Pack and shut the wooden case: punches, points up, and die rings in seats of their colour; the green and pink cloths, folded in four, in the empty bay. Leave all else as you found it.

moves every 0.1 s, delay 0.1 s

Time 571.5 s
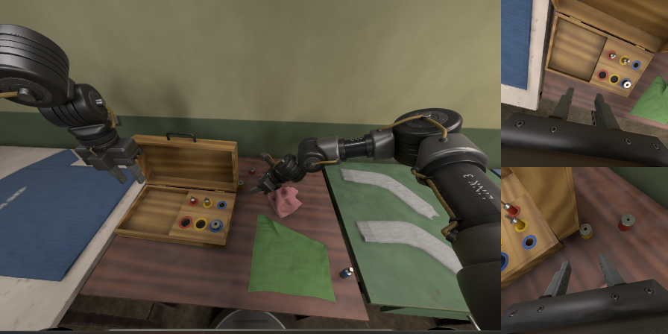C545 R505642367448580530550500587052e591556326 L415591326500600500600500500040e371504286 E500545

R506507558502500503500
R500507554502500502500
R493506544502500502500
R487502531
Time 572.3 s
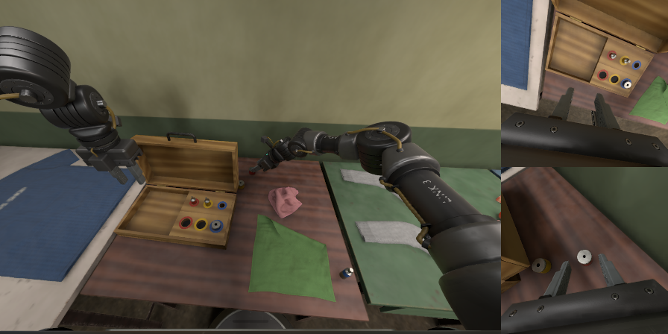C545 R503646396444577532550500587052e577564329 L415592326500600500600500500040e371504286 E500545

hold
hold
hold
R500500499
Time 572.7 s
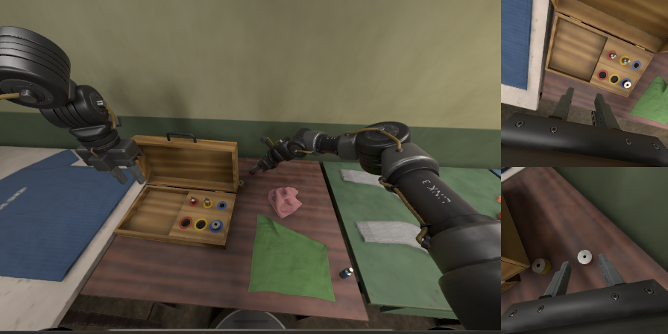C545 R503646396444577532550500587052e576564329 L415592326500600500600500500040e371504286 E500545

hold
hold
hold
hold
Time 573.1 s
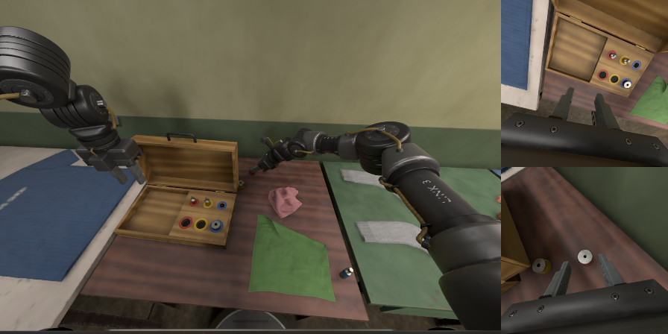C545 R503646396444577532550500587052e576564329 L415592326500600500600500500040e371504286 E500545

R496503502
R492507504
R489512506
R489514507
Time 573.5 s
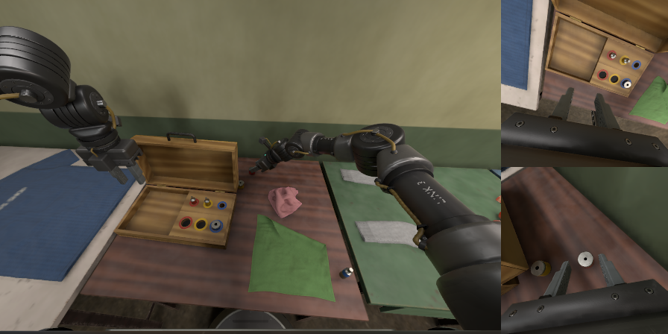C545 R500648397444577532550500587052e572566329 L415592326500600500600500500040e371504286 E500545

R491514505
R496511502
R500506501
hold
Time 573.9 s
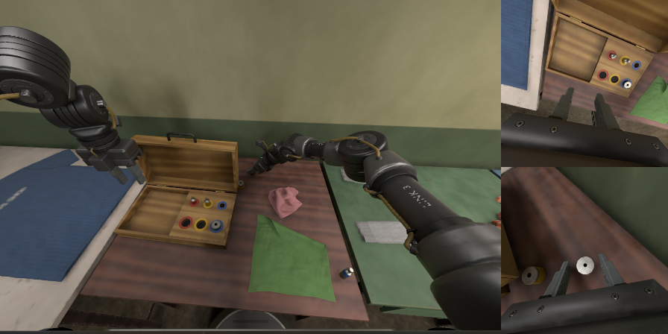C545 R498653399444577532550500587052e568570329 L415592326500600500600500500040e371504286 E500545

hold
R500499500500500500476
hold
hold
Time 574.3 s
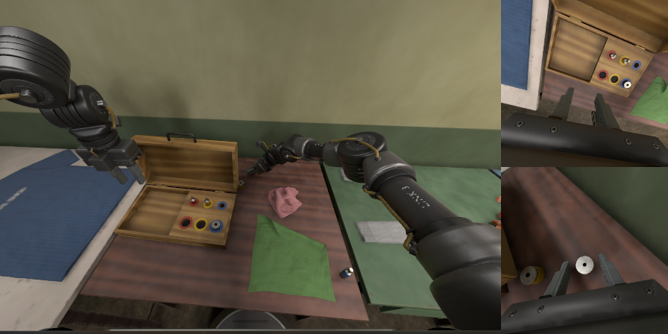C545 R498653399444577532550500587044e568570329 L415592326500600500600500500040e371504286 E500545

R500500499
hold
hold
R500500500500500500495
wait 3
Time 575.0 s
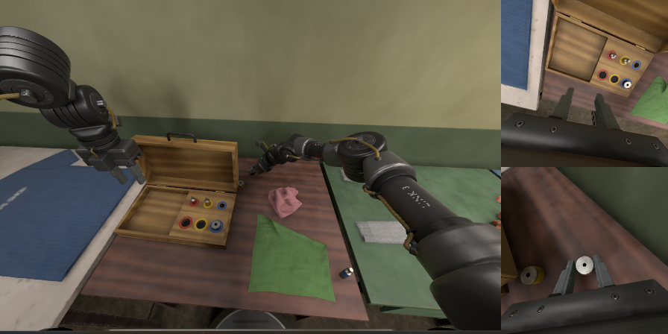C545 R498653399444577532550500587033e568570329 L415592326500600500600500500040e371504286 E500545

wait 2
R500491500
R500481500
R500466501
R501458499
R504454496
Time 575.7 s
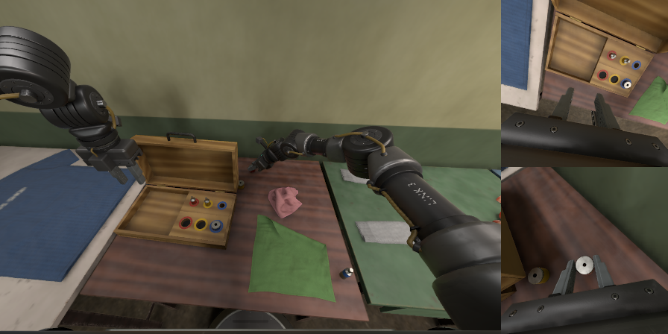C545 R498644399445577532550500587033e571562329 L415592326500600500600500500040e371504286 E500545

R507458489
R511473474500498500500
R511488457
R505498446499497501500
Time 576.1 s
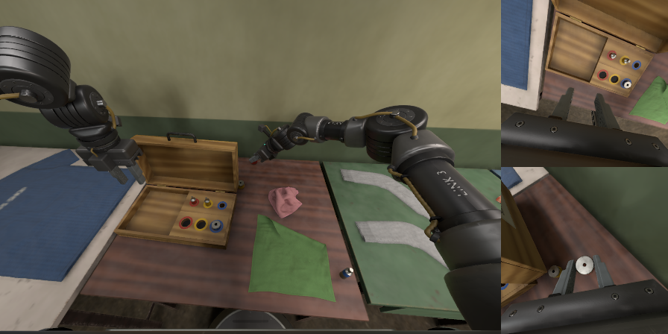C545 R501631392444577531549499587033e583552328 L415592326500600500600500500040e371504286 E500545

R497499442500497501500e526492493
R491500441500496500500e516492495
R490500441500496500500e512494496
R490499442499497500500
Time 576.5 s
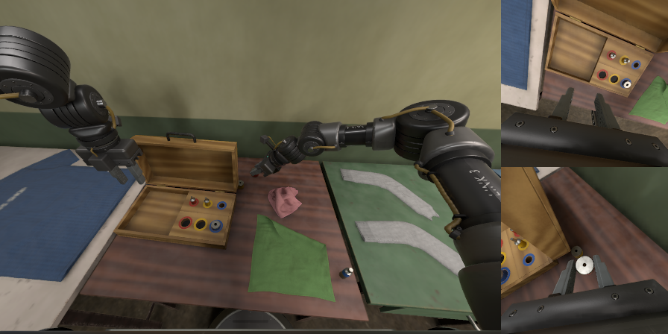C545 R500630369443577530545499589033e592549326 L415592326500600500600500500040e371504286 E500545

R491500442499497500500
R489500443499497500500
R484500444500496500500
R475499448500496500500e478500507
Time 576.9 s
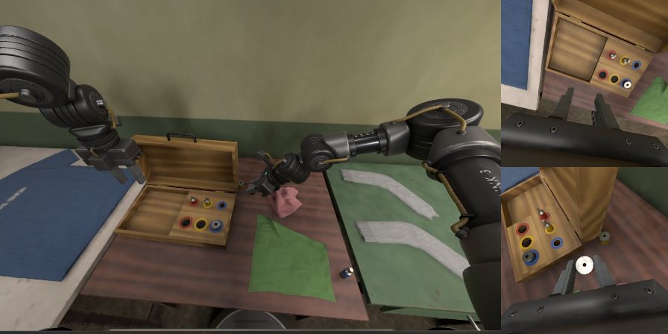C545 R496630346442577527542500591033e592549325 L415592326500600500600500500040e371504286 E500545

R467500453500496500500e467499509
R457500463499495500500e453499511
R450500472499495500500e445500510
R445499484500496500500e442500507
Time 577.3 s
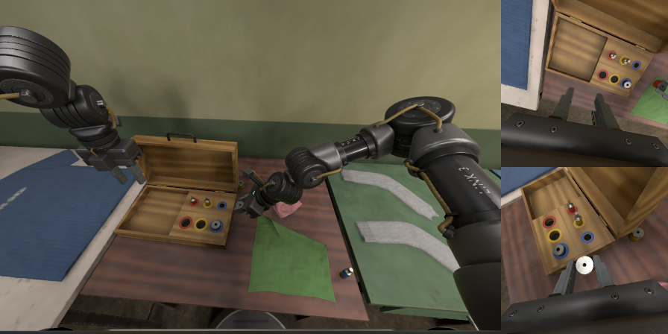C545 R482630329440577523536500593033e575549329 L415592326500600500600500500040e371504286 E500545

R443498491500496501500e443501504
R442499496500496501500e445501500
R443499498500496500500e447503497
R443499499500496500500e448506495
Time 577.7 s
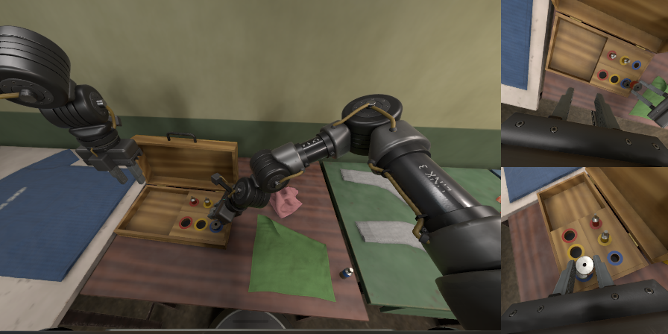C545 R459630325439577519531500595033e553549330 L415592326500600500600500500040e371504286 E500545

R444500499500497501500e451505492
R453509499501497501500e457511492
R465518499e467519492 Le501501500
R481522500
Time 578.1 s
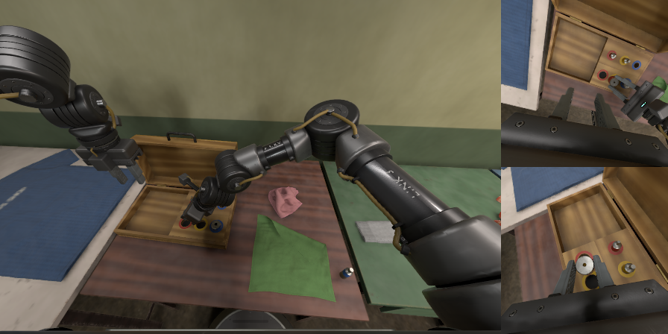C545 R439633325438577517526500596033e536554326 L415592326500600500600500500040e372504286 E500545

R494520501500500500500
R501512501
hold
hold
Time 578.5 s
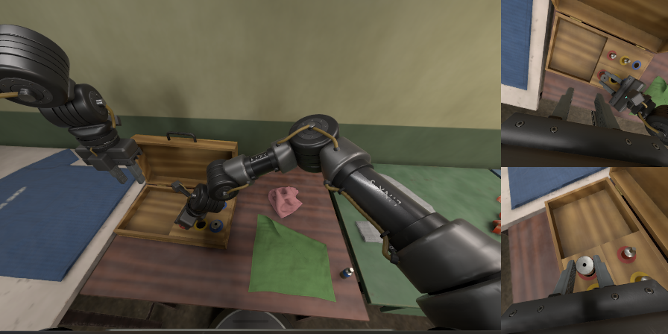C545 R435640325438577516526500597033e533558325 L415591326500600500600500500040e371504286 E500545

hold
hold
hold
hold
R502499500
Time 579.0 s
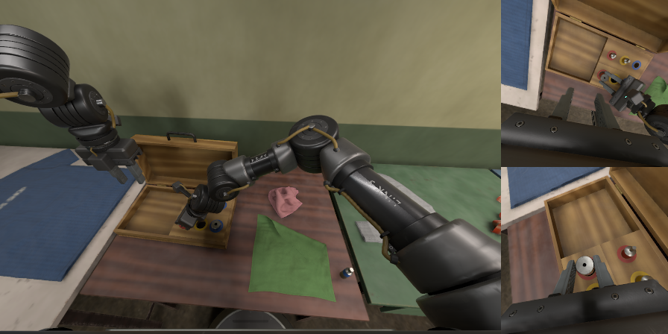C545 R435640325438577516526500597033e534558325 L415592326500600500600500500040e371504286 E500545

hold
R501499500
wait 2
R500503500
R500508500
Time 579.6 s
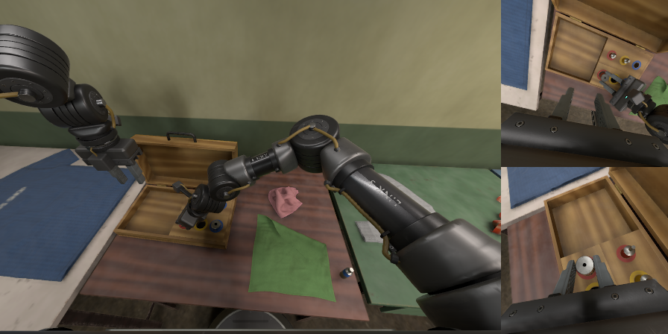C545 R435640325438577517526500597033e534559325 L415592326500600500600500500040e371504286 E500545

R500510499
R500509499
R501510499
R501511500
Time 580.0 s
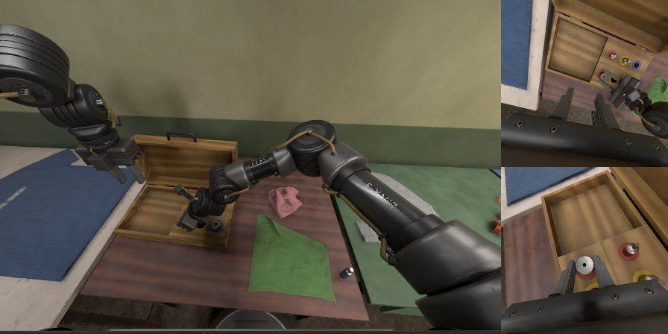C545 R436645325438577516526500597033e533562325 L415592326500600500600500500040e371504286 E500545

R501508500
hold
R501501499500500500504
hold
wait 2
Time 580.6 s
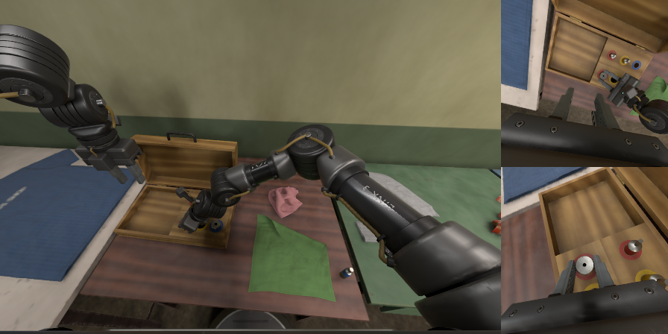C545 R435646325438577517526500596033e534564325 L415592326500600500600500500040e371504286 E500545

hold
R500502499500499500512
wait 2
R500499500
hold
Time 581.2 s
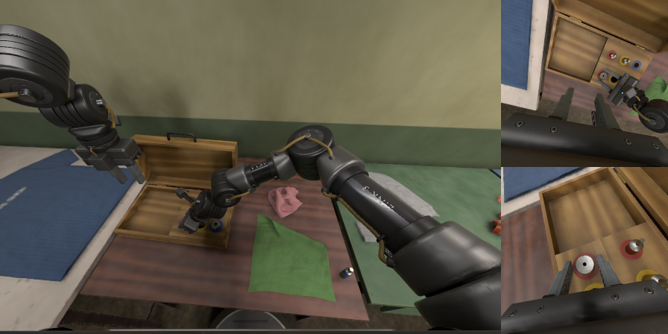C545 R435647325438577516525500597045e534564325 L415592326500600500600500500040e371504286 E500545

hold
R501495500
R501486501
R510480501500499500500
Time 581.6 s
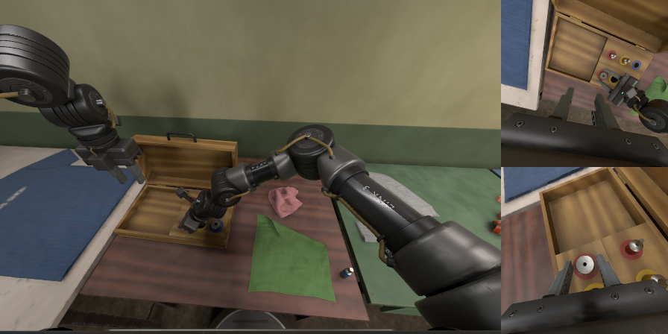C545 R436644325438576516525500597045e534562325 L415592326500600500600500500040e371504286 E500545

R526480500500496500500
R543484499500493501500
R553491499500491501500e555488511
R558497499500490501500e560492509
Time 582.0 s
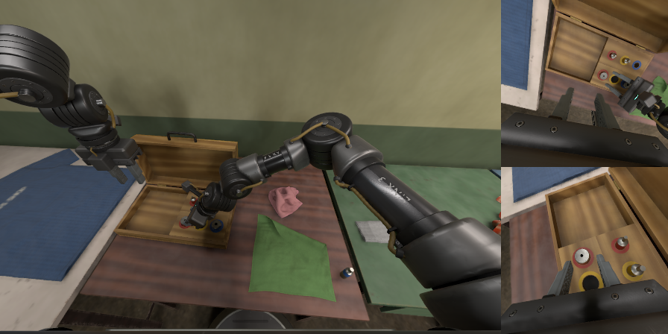C545 R447638325436576513519500598045e550556329 L415592326500600500600500500040e372504286 E500545

R559500499500489502500e562494504
R558501502500489502500
R557500506500489502500
R555500514500488501500
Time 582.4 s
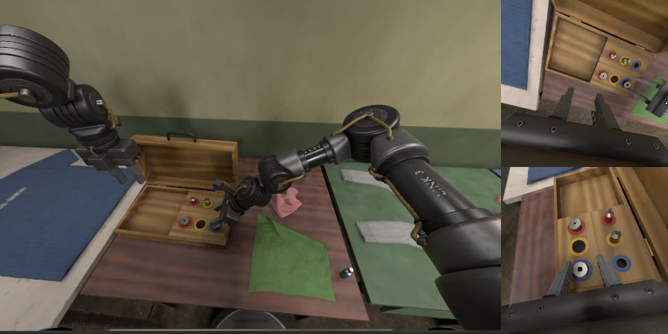C545 R470638325433575503505500600045e574554330 L415592326500600500600500500040e371504286 E500545

R551500524499488501500
R542500535499487501500
R533500544499488502500
R523500551500488502500
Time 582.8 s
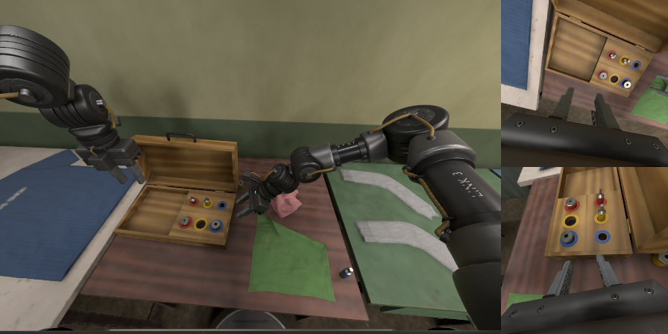C545 R491638339432573490486500599045e588553327 L415592326500600500600500500040e371504286 E500545

R516500554500489501500
R511500556500489501500
R510500556499490501500
R505500553499491501500
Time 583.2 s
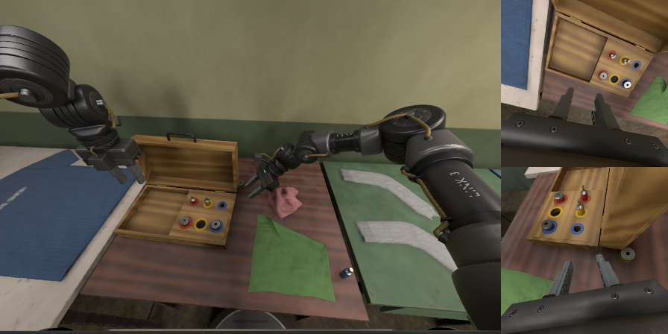C545 R496638358433572481472500596045e580555329 L415592326500600500600500500040e371504286 E500545

R498500547500493501500
R491502540500494501500
R489511528501496500500
R490522515501497500500
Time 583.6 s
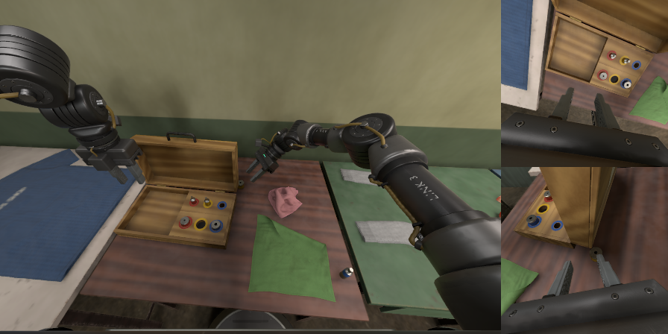C545 R495638376434571473463501593045e559564330 L415592326500600500600500500040e371504286 E500545

R494526506
R498522502500500500500
R500513501
hold
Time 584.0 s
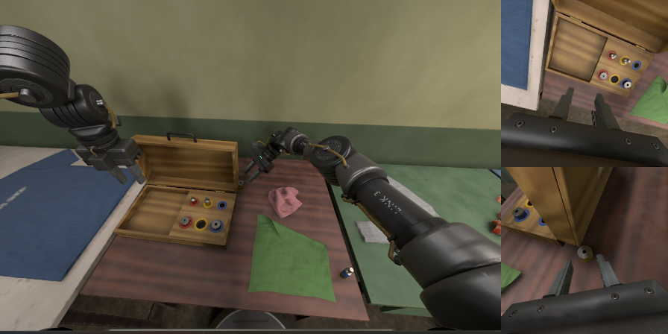C545 R493647378435571472461500592045e550576327 L415592326500600500600500500040e371504286 E500545

R499500500
hold
hold
hold
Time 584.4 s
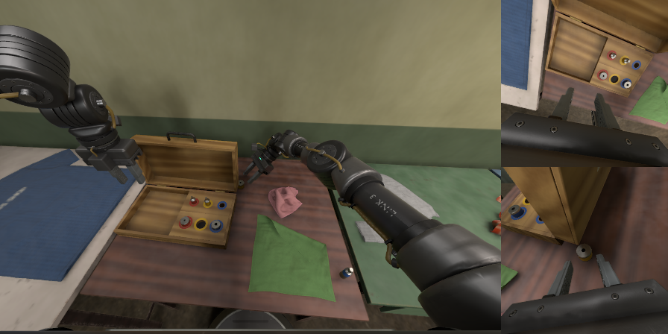C545 R493648378435571472461500592045e550576327 L415592326500600500600500500040e371504286 E500545

R497504498
R492507497
R489510495
R488510495
R488508495
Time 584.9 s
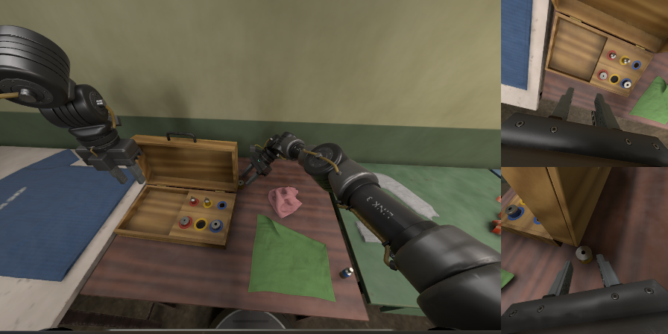C545 R490651377435571472461500592045e547579326 L415592326500600500600500500040e371504286 E500545

R489505495
R491503496
R492502496
R495501498
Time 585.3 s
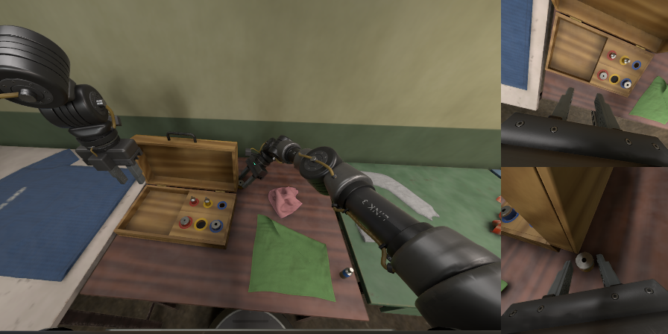C545 R486653375435571472461500592045e545580325 L415592326500600500600500500040e371504286 E500545

hold
hold
R500500500500500500483
hold
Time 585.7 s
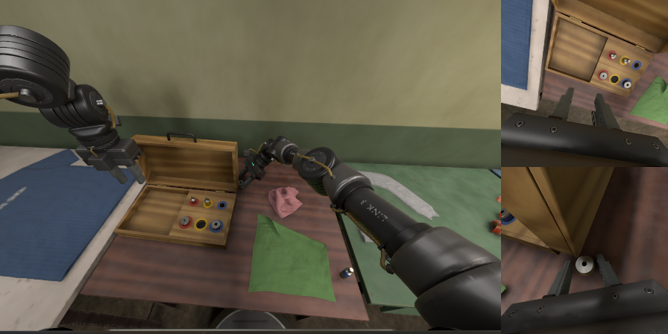C545 R485653375435571472461500592045e545580325 L415592326500600500600500500040e371504286 E500545

hold
hold
hold
R500499499500500500495
hold
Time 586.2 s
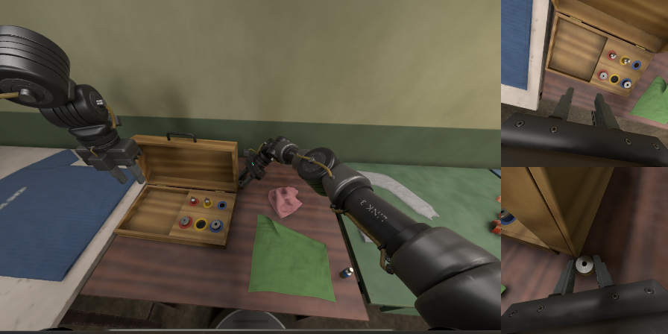C545 R485653375435571472461500592033e545580325 L415592326500600500600500500040e371504286 E500545

hold
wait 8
R508497503
R517495506500501500500
R522490501500502500500
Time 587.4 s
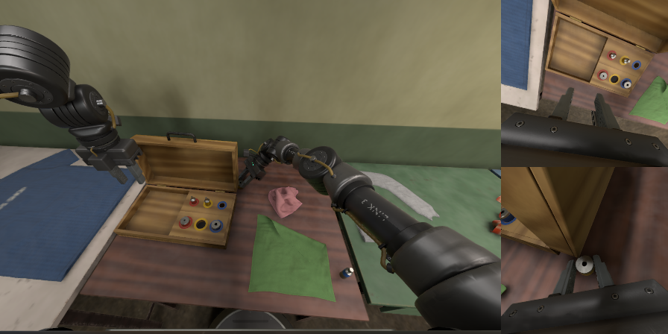C545 R486652376435571472461500592033e547578326 L415592326500600500600500500040e371504286 E500545

R520484491500503500500
R518480485500504500500e551465510
R516478477499506500500e556474503
R513476467499507500500e563482498
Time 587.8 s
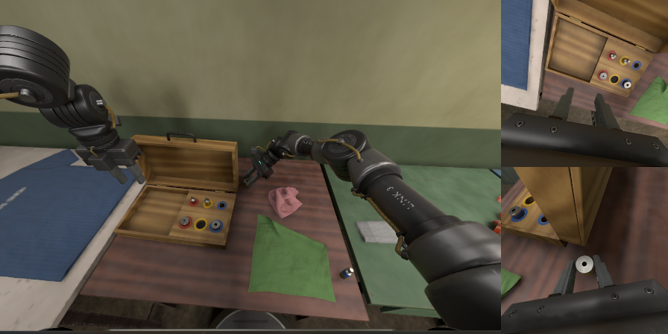C545 R494647372434571476466500594033e567566329 L415592326500600500600500500040e371504286 E500545

R508475458500509500500
R500478450500511500500
R492484445499512501500
R484488443499513501500
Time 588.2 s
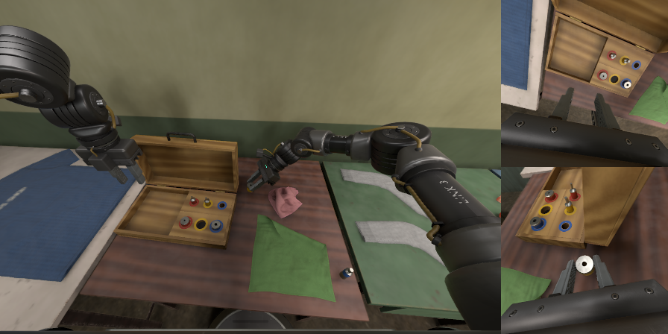C545 R496638355432571486480500598033e591563326 L415592326500600500600500500040e371504286 E500545

R477490447500513501500
R467492452500513500500
R458495460499512500500
R449498469499510500500
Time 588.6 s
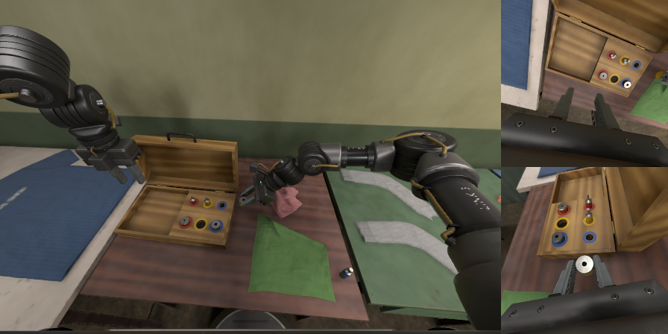C545 R486635335430571499498500600033e591567325 L415592326500600500600500500040e371504286 E500545

R445499477500508501500
R445499482500507501500e446507509
R448500485500505500500e446502507
R450501487
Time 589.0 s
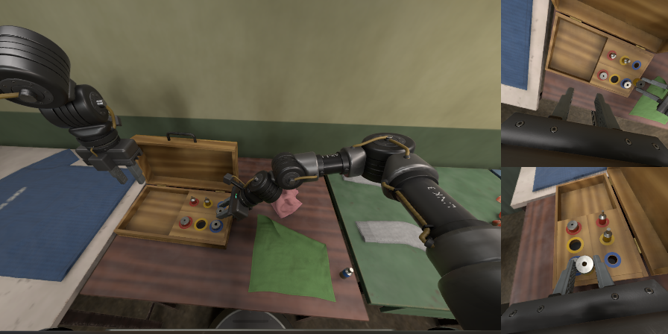C545 R465634326430571506509501600033e571569329 L415592326500600500600500500040e371504286 E500545

R459505491
R475511495
R490515498
R499510499
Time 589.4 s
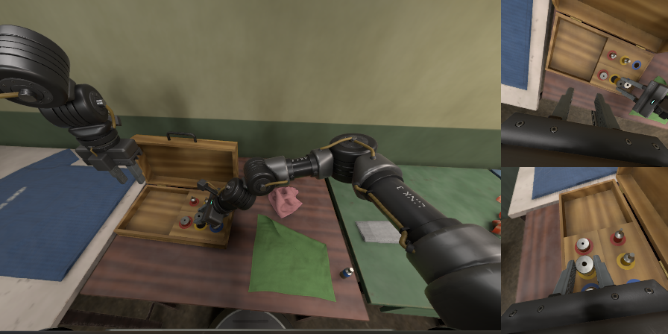C545 R450638323430571507510501599033e559573328 L415592326500600500600500500040e372504286 E500545

hold
hold
hold
R500503500
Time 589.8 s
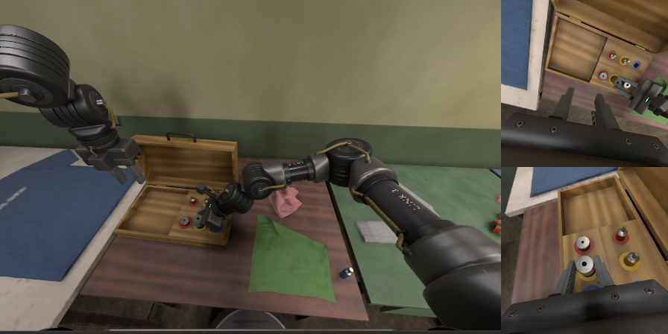C545 R450639323430571507510500599033e559574328 L415592326500600500600500500040e371504286 E500545

R500508500
R501510500
R501509500
R501510500
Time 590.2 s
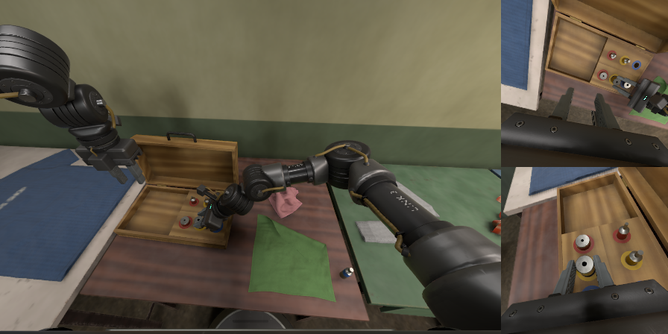C545 R450642323430571507510500599033e559576327 L415592326500600500600500500040e371504286 E500545

R500512499
R500509500
hold
R501500500500501500504
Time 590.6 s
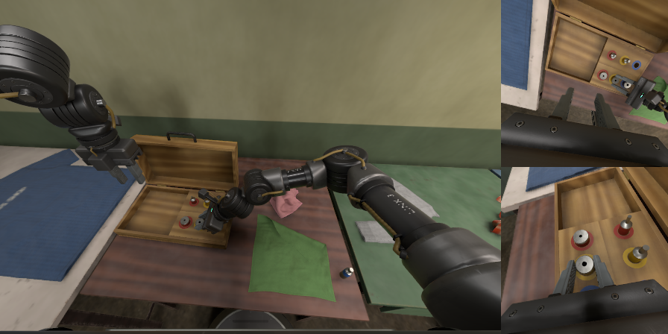C545 R450646323430571507510500599033e559579327 L415592326500600500600500500040e371504286 E500545

hold
R500500500500500500500
hold
hold
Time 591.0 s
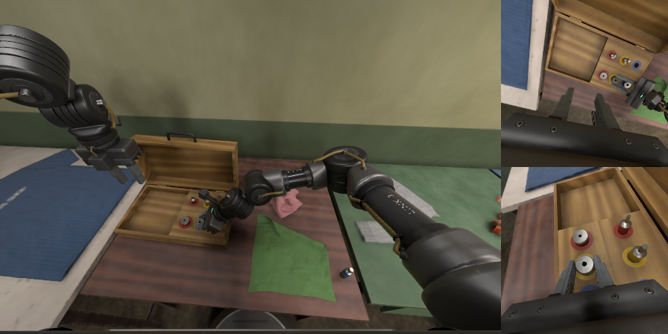C545 R450646323430571507511500599033e559579327 L415592326500600500600500500040e371504286 E500545

hold
R500501500500500500512
hold
hold
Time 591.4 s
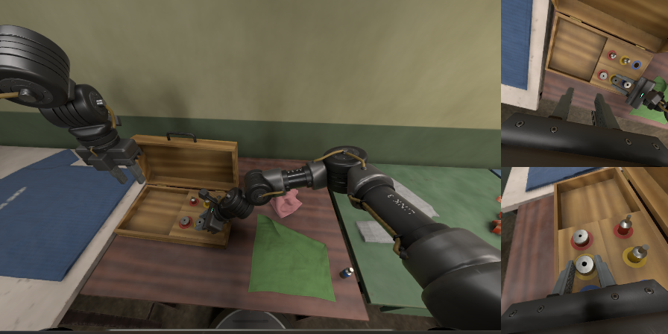C545 R450646323430571507511500599045e559579327 L415592326500600500600500500040e371504286 E500545

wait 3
R500498500
R500490500
R502480499
R513472496500499500500
